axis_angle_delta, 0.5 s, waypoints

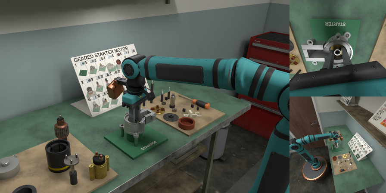R 572 12 106, 0 0 -100, -8 100 0, 25. Base. Camera 8 739 654, 52 -73 -44, -80 -59 4

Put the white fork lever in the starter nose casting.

position: -1.1 -4.2 5.4; rotation: -0.03 0.02 1.00 13.4
base: 0.0 0.0 0.0
